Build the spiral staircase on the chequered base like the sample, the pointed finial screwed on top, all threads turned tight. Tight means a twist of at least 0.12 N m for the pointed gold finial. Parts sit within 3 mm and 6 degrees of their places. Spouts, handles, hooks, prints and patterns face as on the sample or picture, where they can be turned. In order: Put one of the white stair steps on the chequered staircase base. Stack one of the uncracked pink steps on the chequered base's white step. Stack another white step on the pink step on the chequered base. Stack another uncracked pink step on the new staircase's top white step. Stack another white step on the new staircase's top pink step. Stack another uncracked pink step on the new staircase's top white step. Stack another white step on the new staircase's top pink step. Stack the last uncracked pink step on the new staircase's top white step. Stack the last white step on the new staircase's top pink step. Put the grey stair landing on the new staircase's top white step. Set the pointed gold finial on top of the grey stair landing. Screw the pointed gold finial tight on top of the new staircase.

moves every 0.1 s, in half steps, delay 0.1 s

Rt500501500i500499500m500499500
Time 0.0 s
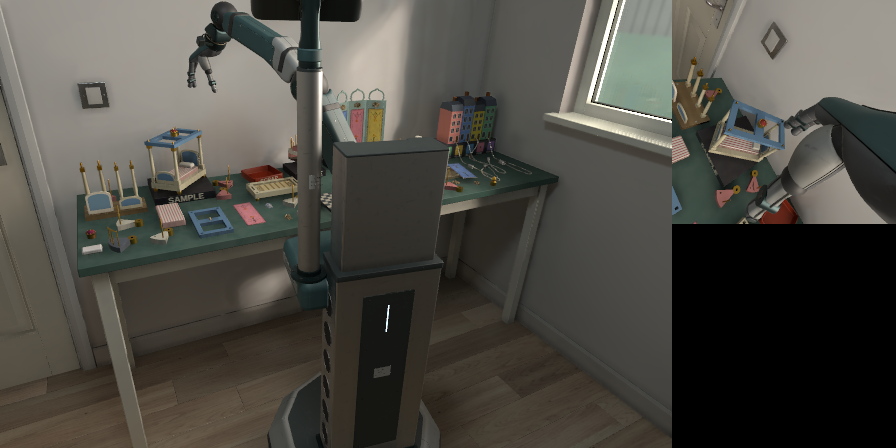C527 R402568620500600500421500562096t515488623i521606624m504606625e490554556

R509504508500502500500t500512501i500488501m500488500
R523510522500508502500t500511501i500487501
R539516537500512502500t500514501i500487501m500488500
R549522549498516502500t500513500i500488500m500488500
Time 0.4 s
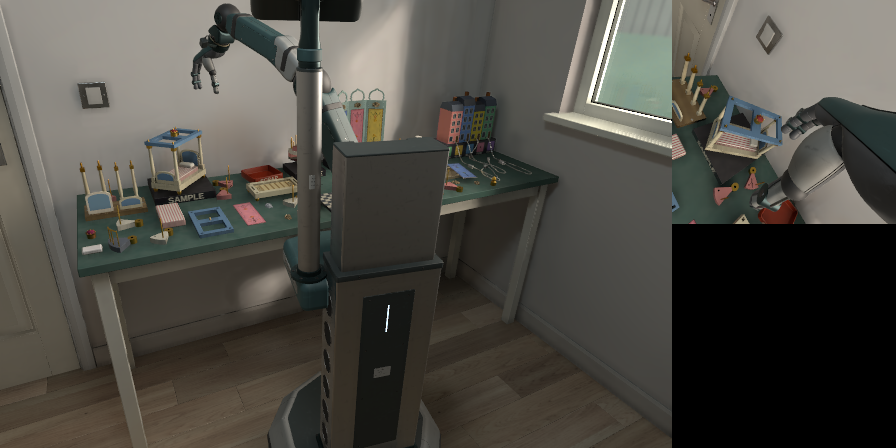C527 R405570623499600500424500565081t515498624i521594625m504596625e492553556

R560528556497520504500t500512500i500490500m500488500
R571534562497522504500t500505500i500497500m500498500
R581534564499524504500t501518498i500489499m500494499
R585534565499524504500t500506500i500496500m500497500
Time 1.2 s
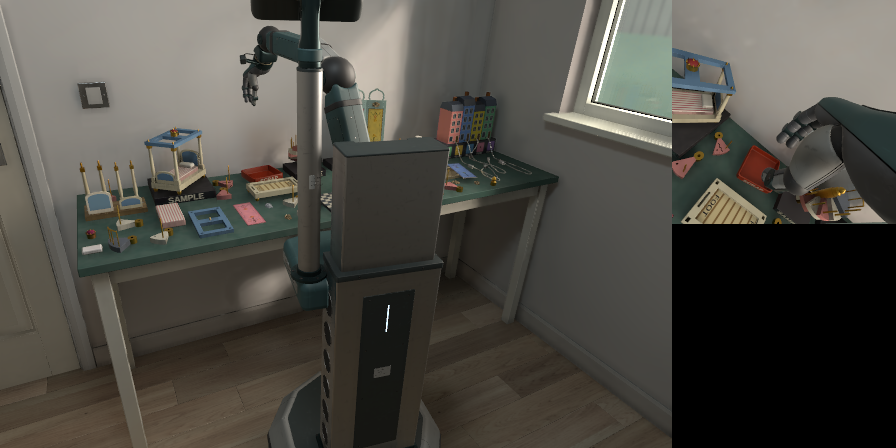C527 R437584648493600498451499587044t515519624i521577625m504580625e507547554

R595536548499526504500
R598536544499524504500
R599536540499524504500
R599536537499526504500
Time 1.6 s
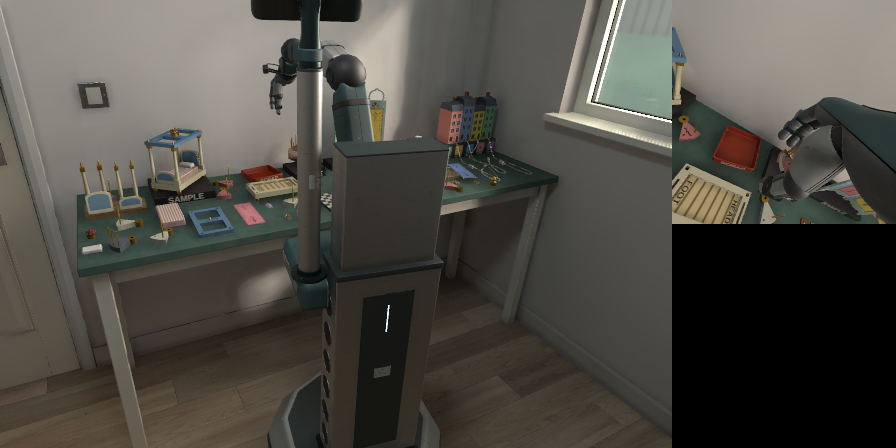C527 R457592658489599499468498595056t515511624i521582625m504582625e514546553

R602536533499526504500
R603536529500524502500
R603538525500524502500
R604538521499526504500
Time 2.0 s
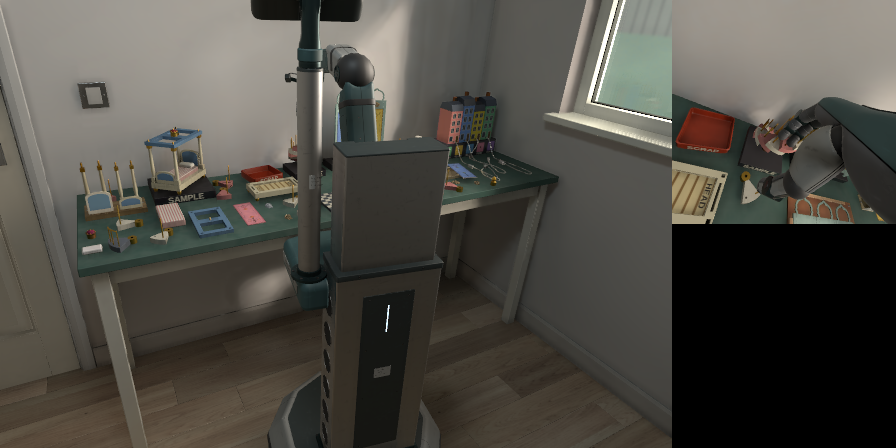C527 R478601665486599500487498599056t515511624i521582625m504582625e519545552

R605536517499526504500
R605536513499526504500
R606538509501526504500
R607538505501526504500
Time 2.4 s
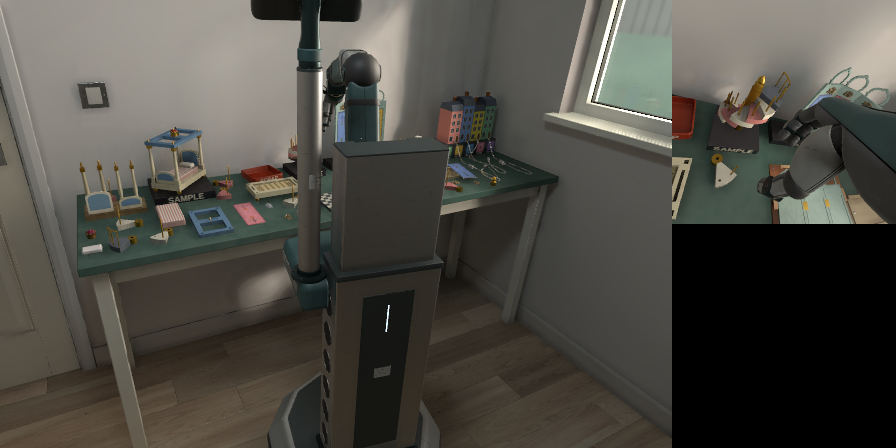C527 R500609668483598503507498600056t515511624i521582625m504582625e523544551

R608538499501526504500
R606540497501526504500
R605538493499526504500
R605538489499526504500
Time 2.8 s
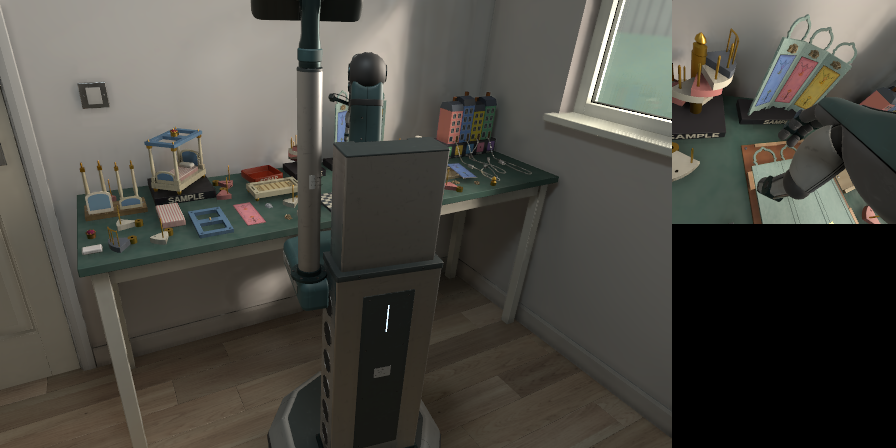C527 R522618668480598508527498596056t515511624i521582625m504582625e527544550

R606538483502526502500
R605540479502526502500
R603540474501526504500
R602540472501526504500
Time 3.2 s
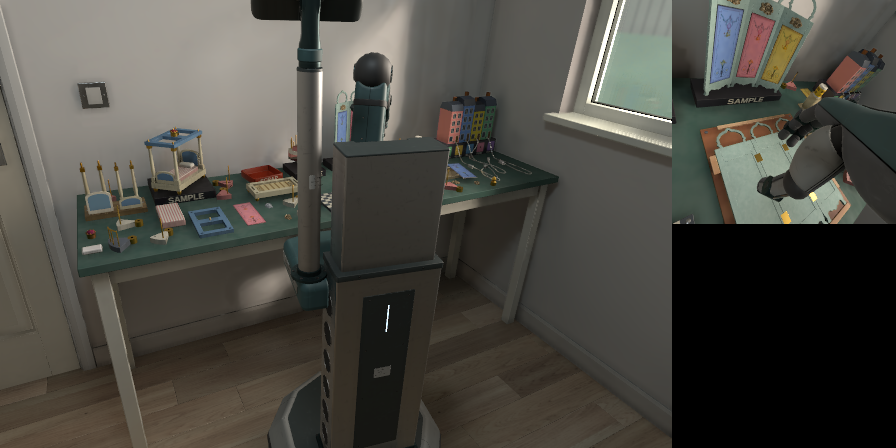C527 R544626664479597512546499589056t515511624i521582625m504582625e531544550

R601538468504526503500
R599540464504526503500
R598540459501528504500
R597540455501528504500
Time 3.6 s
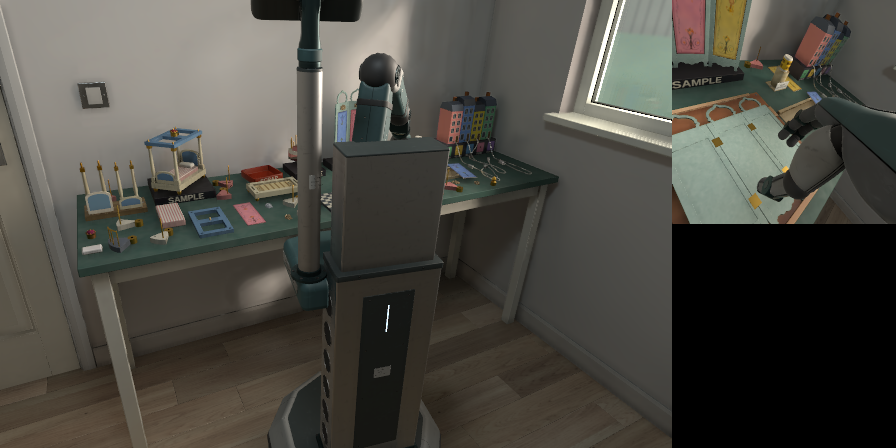C527 R565635658479596519563499577056t515511624i521582625m504582625e534544550

R593540450504528503500
R592540448504528503500
R588540445502526502500
R582540445502526502500
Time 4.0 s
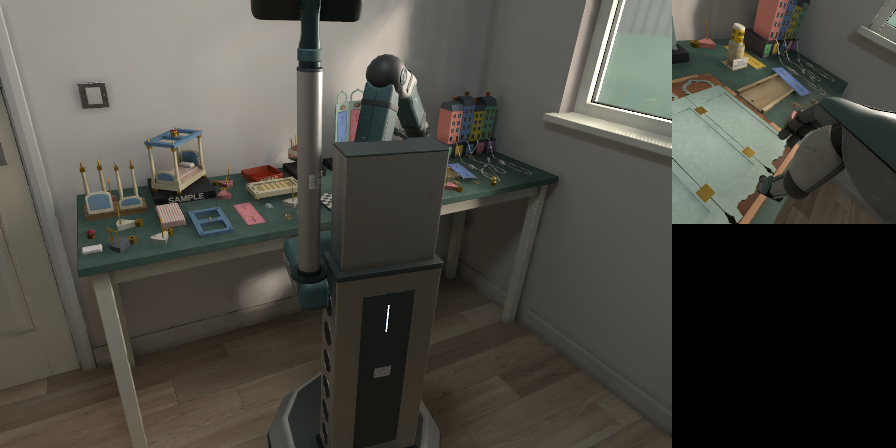C527 R584644647481595526578499562056t515511624i521582625m504582625e539544550

R573534447502524502500
R560528453502520502500
R547524461502516500500
R535518469502512500500
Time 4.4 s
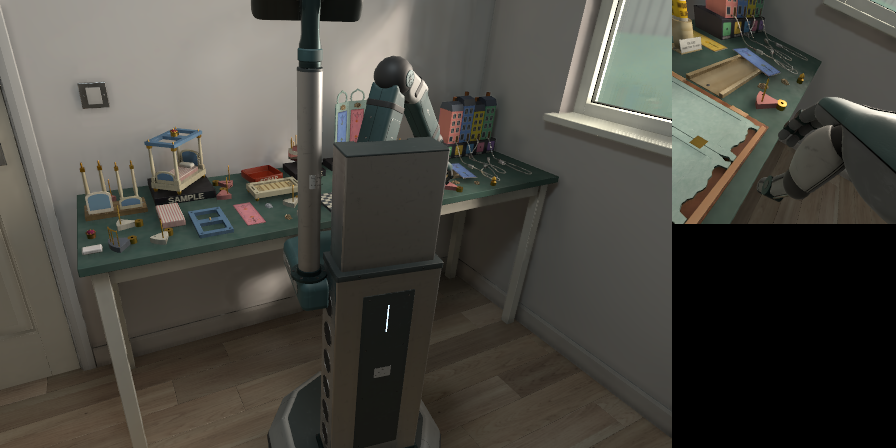C527 R598651637483594530588500548056t515511624i521582625m504582625e544545550

R524510480
R510504489500502500500
hold
R502500500500500500500
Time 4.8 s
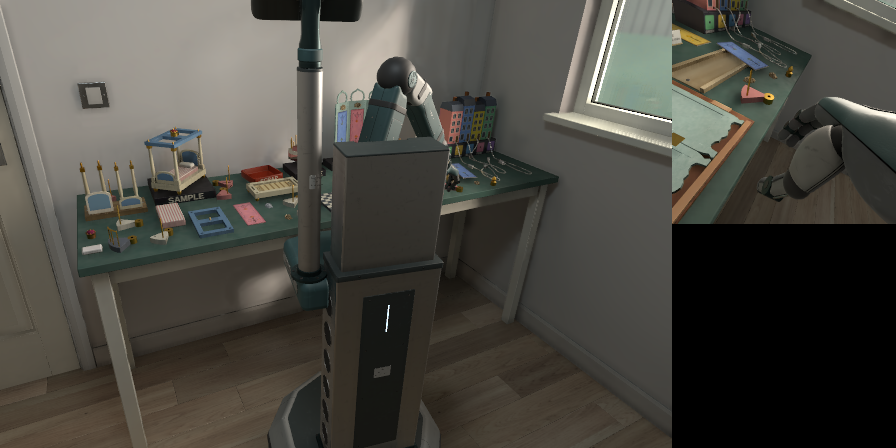C527 R602653634484594532590500544056t515511624i521582625m504582625e546546550

hold
R500496500
R498486500e498488500
R500476500e500474500
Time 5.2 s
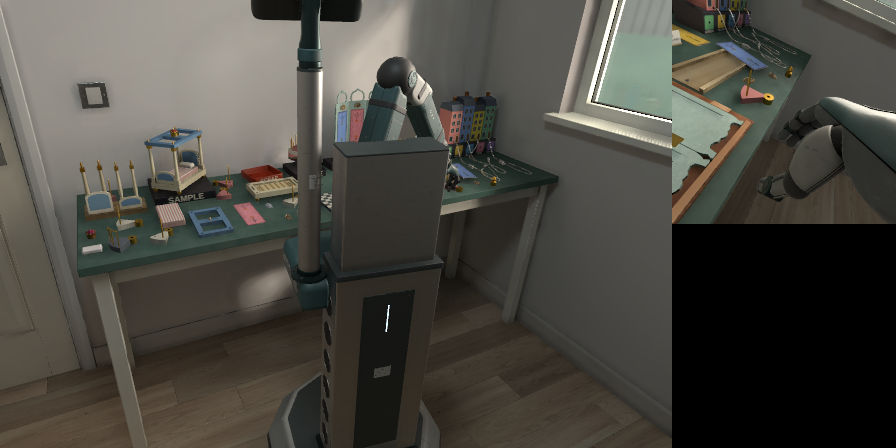C527 R602652634484594532590500544056t515511624i521582625m504582625e546546550

R500466500e502464502
R500458500e500458500
R500448500e497456495
R500450500e497458495
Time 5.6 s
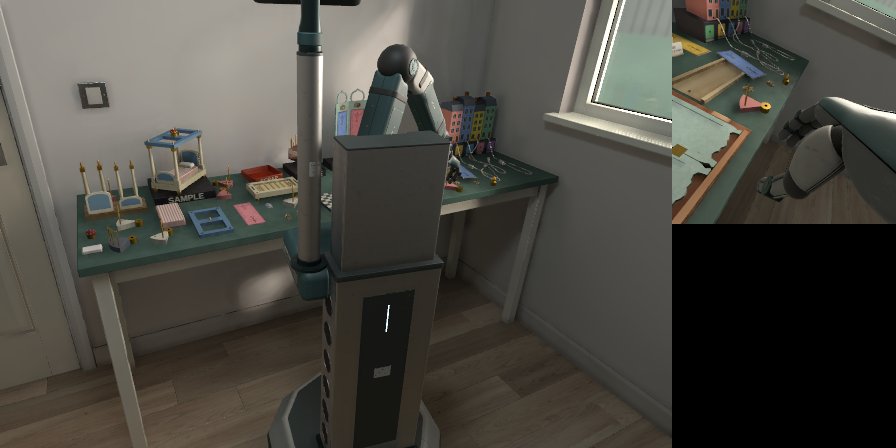C527 R602644634484594532590500544056t515511624i521582625m504582625e545538550

R500456500e498460498
R500462500e502462500
R500462500e502460500
R500460500e500460500
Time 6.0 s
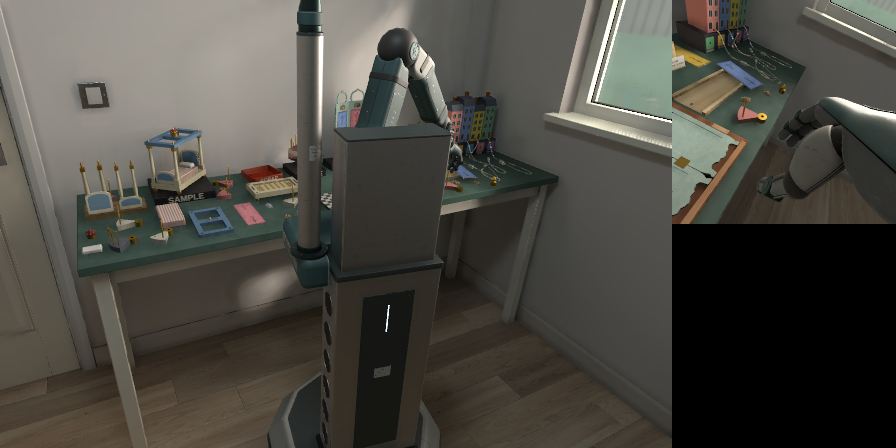C527 R603634634484594532590500544056t515511624i521582625m504582625e545529549

R500462500e502460500
R500458500e500460500
R500460500e500460500
R500462500e502460502
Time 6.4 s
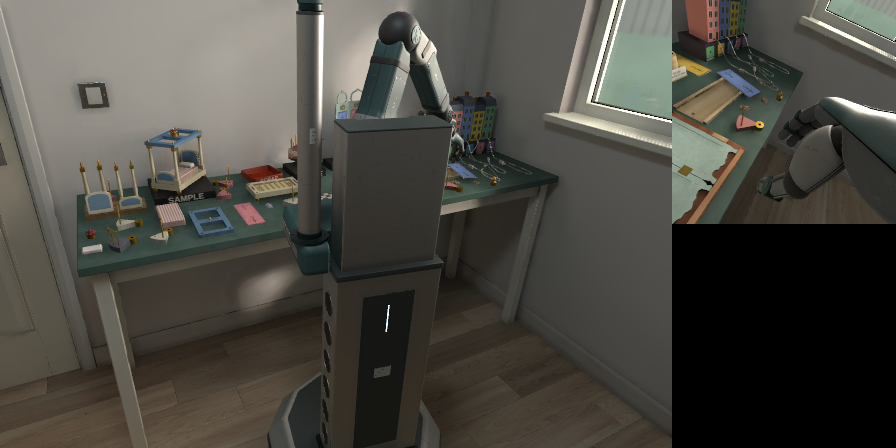C527 R603625634484594532590500544056t515511624i521582625m504582625e545520549

R500460500e502458502
R500456500e500458500
R500460500e500460500
R500462500e500462500
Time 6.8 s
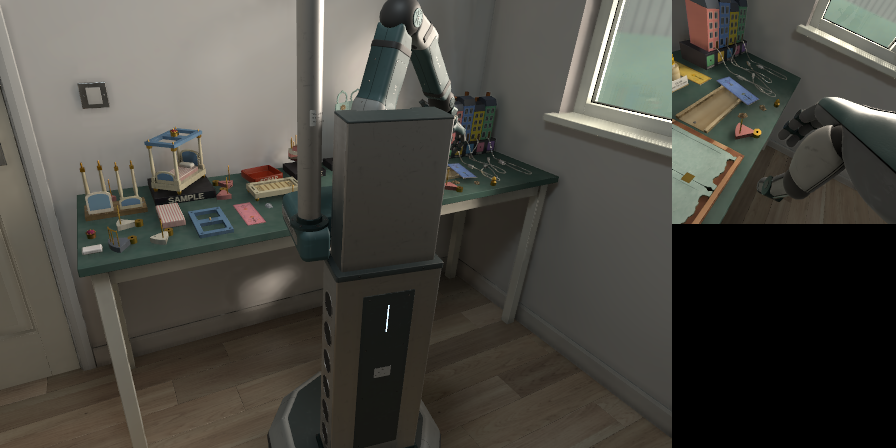C527 R603616634484594532590500544056t515511624i521582625m504582625e545511549

R500462500e500462500
R500468500e503462505
R500480500e505470507
hold
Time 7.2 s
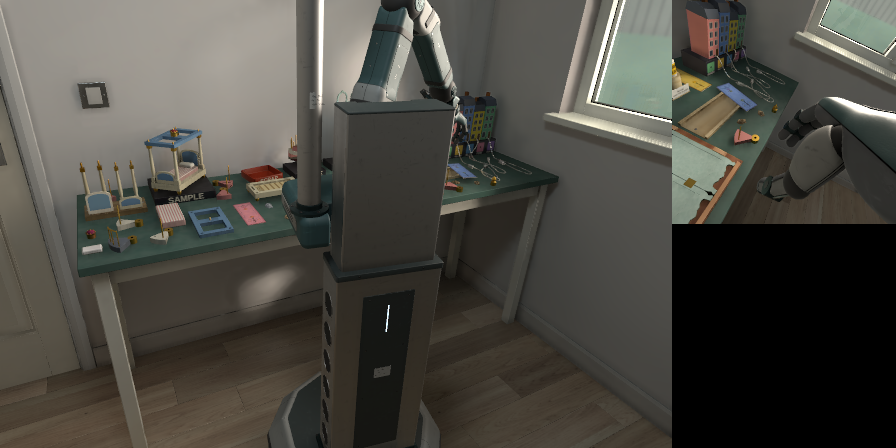C527 R603608634484594532590500544056t515511624i521582625m504582625e545502550

hold
hold
hold
R500498500
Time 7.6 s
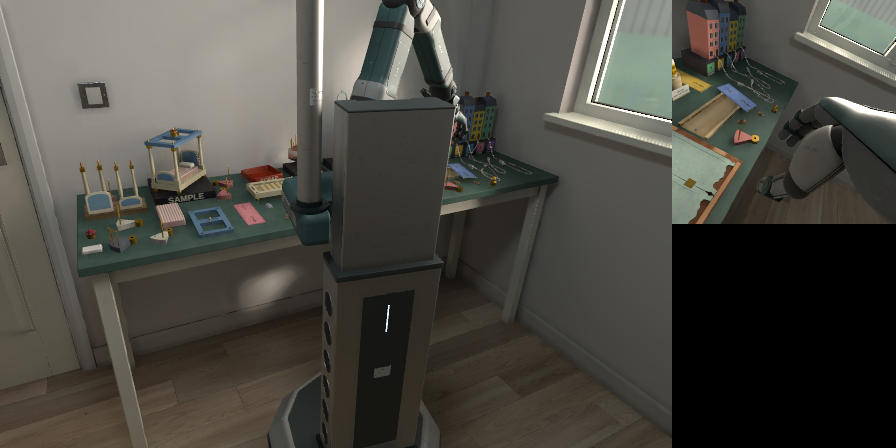C527 R603608634484594532590500544056t515511624i521582625m504582625e546501550

hold
B500500503
B501500508
B502500515
B502500522
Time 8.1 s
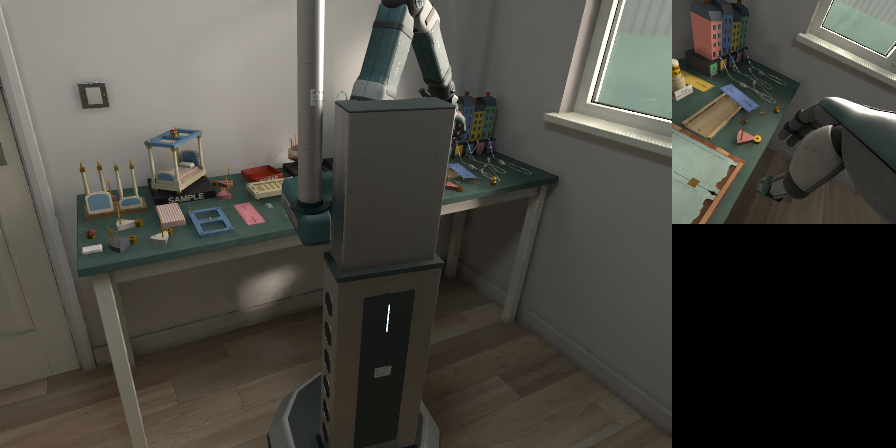C527 R601608635484594531589500546056t515511624i521582625m504582625e545501551

B502500528
R498500500 B503500533
B504500538
B505500543
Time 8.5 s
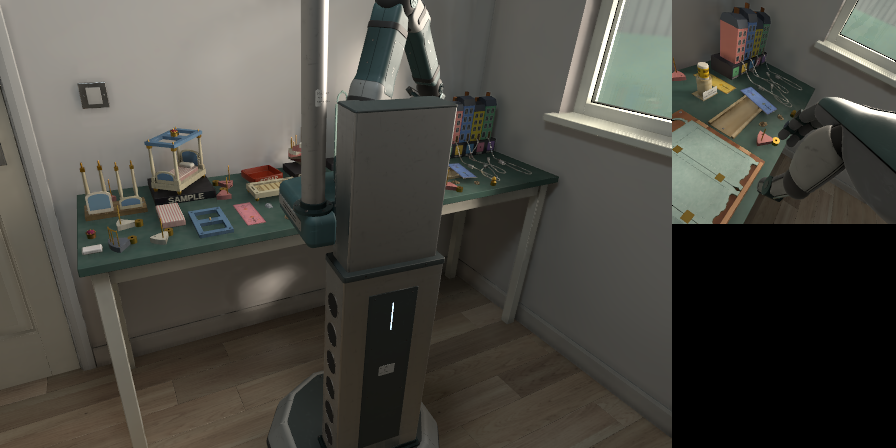C527 R589608642481594530584500554056t515511624i521582625m504582625e542501553

B505500548
R500498500 B505500554
B506500558
B507500562
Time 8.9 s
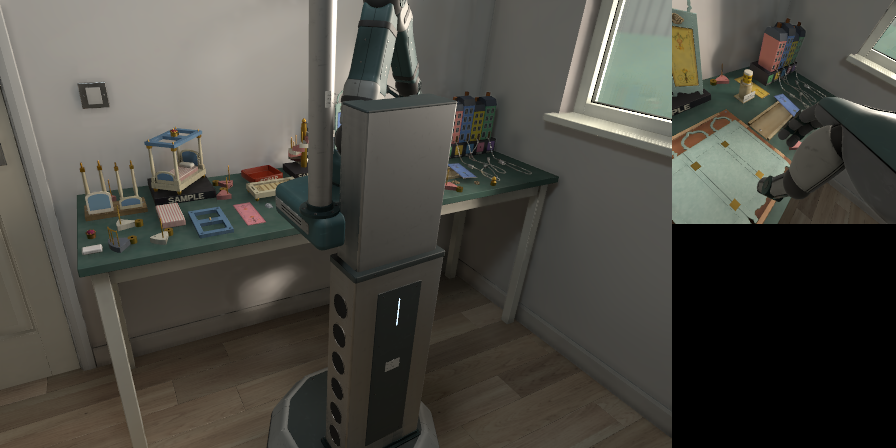C527 R567608651477594526575500566056t515511624i521582625m504582625e535501556

R497500501 B507500566
B507500571
B507501573
B508501576
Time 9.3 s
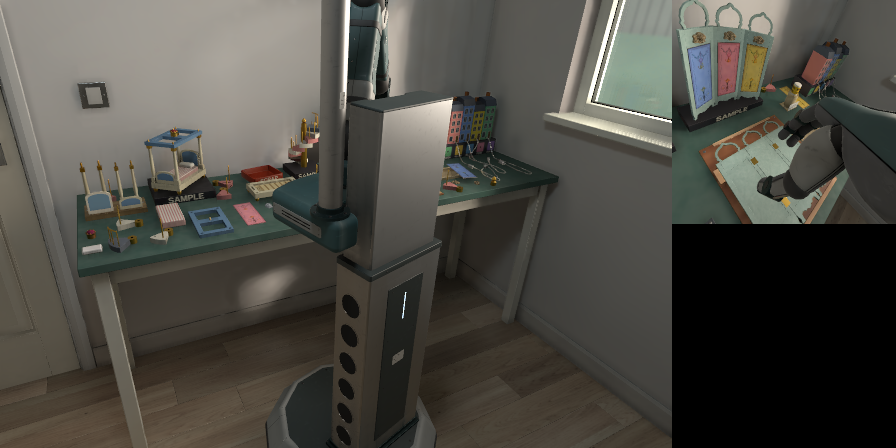C527 R536608659472594521560500580056t515511624i521582625m504582625e525501558

B508501578
B508501580
B508501582
B509501583
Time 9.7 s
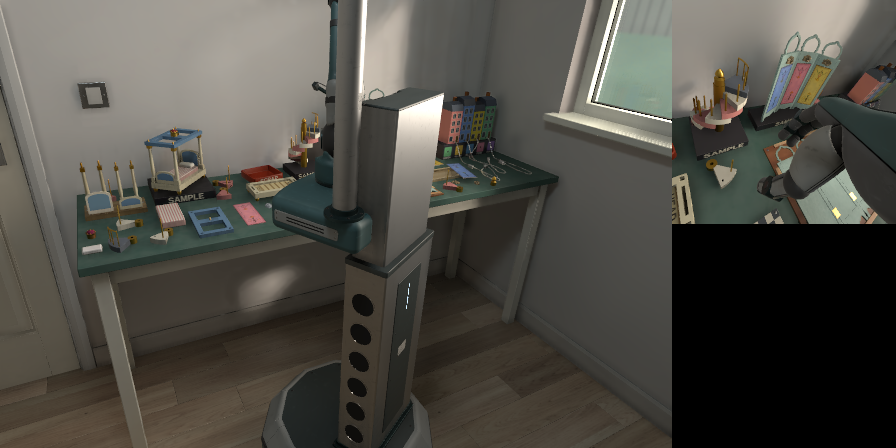C527 R499608659467594514539500592056t515511624i521582625m504582625e513501558

B509501584
B508501584
B508501584
B508501584
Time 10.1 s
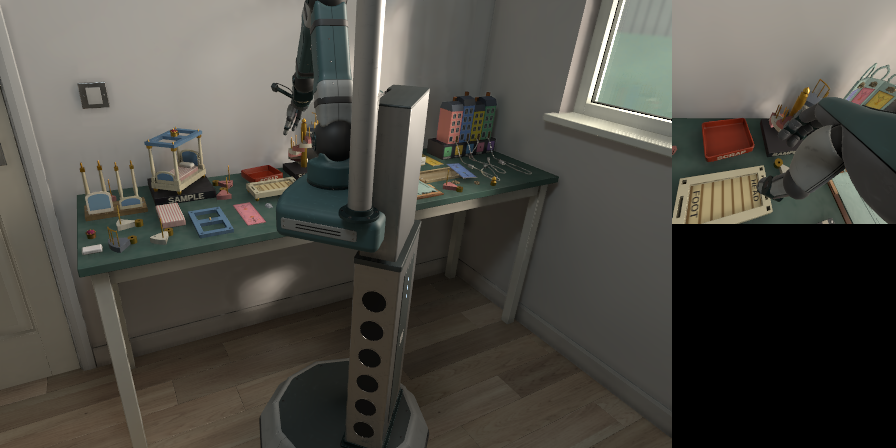C527 R462608649465594505514500599056t515511624i521582625m504582625e500501555

B509501582
B508501580
B508501579
B508501576
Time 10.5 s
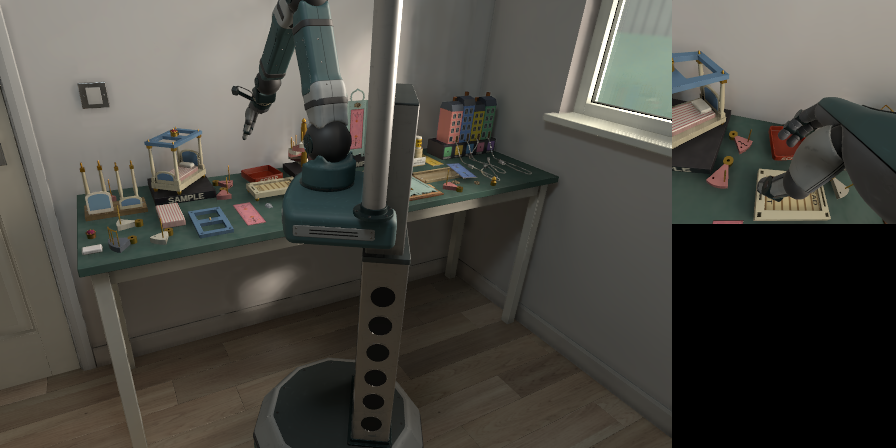C527 R428608630465594496488500599056t515511624i521582625m504582625e489501550

B507501573
B507501570
B507501567
B506501563
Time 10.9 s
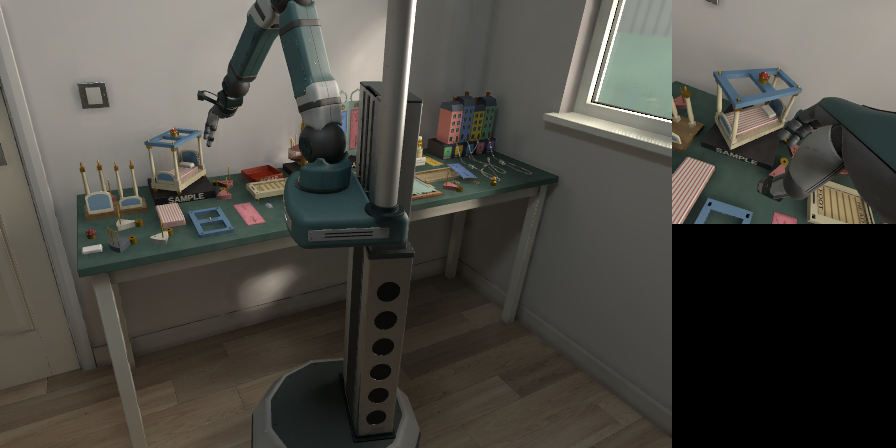C527 R403608607467594488466500594056t515511624i521582625m504582625e481501542

B505501559
B505501554
R500500500 B505501549
B505501544
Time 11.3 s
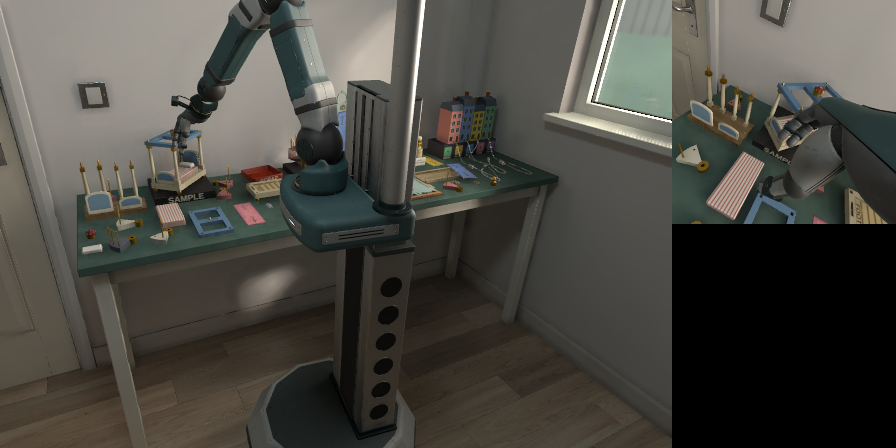C527 R388608585469594482450500587056t515511624i521582625m504582625e475501535

B504501539
B503501534
B502501529
R500500500 B502501523
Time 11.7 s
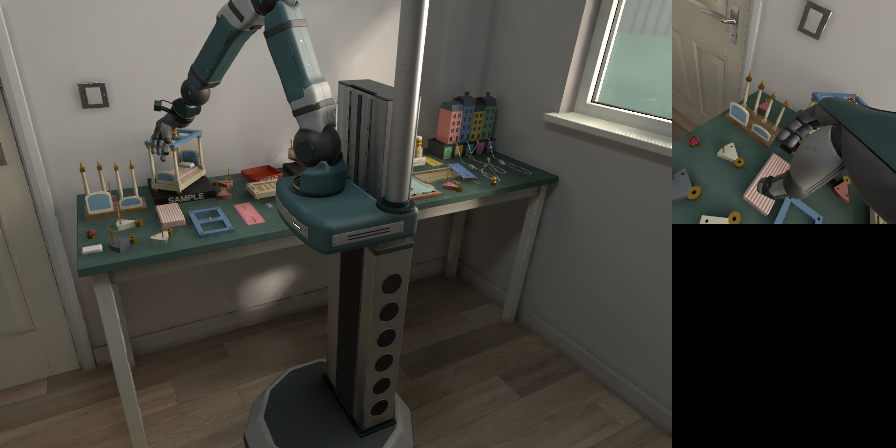C527 R379608570472594479441500580056t515511624i521582625m504582625e472501529

R499500502 B502501516
R501500503 B501501510
hold
hold
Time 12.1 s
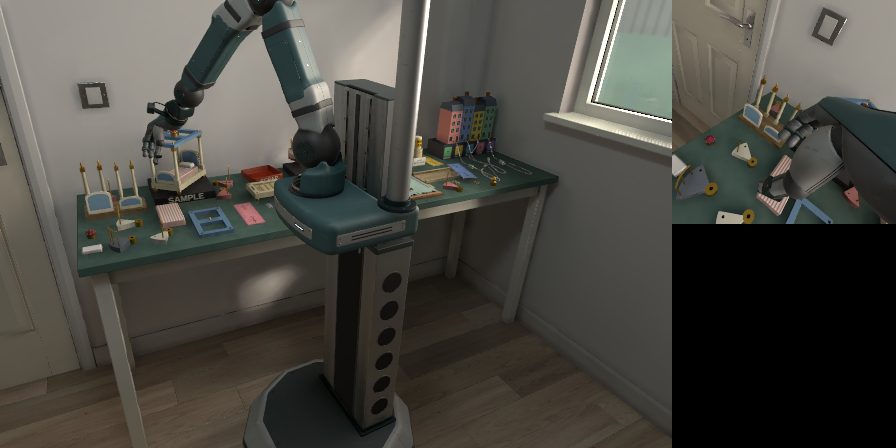C527 R377608564473594478437500578056t515511624i521582625m504582625e471501527

hold
hold
B500500500 E494501
E473504
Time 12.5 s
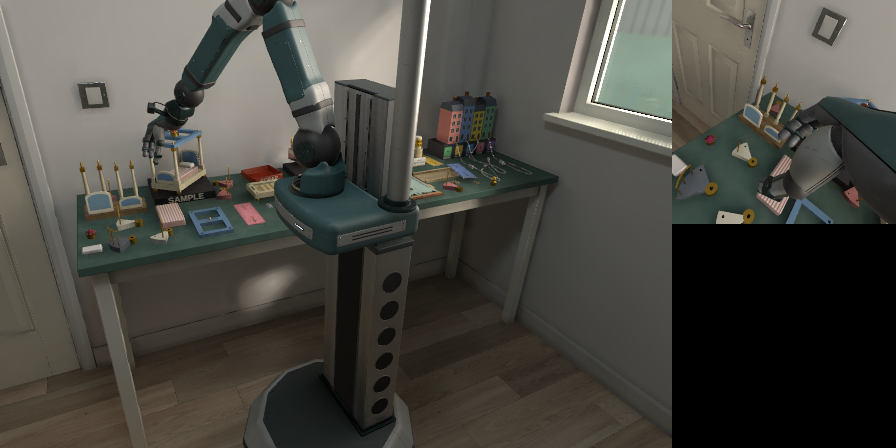C527 R377608564473594478437500578056t515511624i521582625m504582625e471501527

E442508
E409513
E383517
E368519
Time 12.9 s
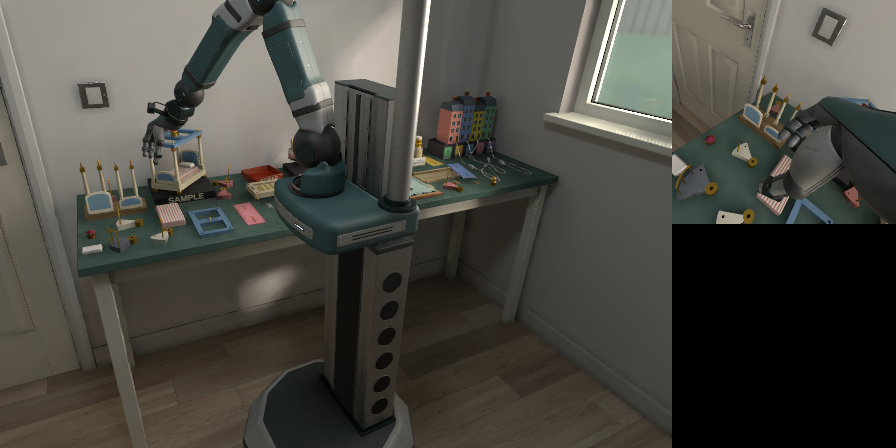C527 R377608564473594478437500578056t515511624i521582625m504582625e471501527

E368519
E383516
E410512
E446508
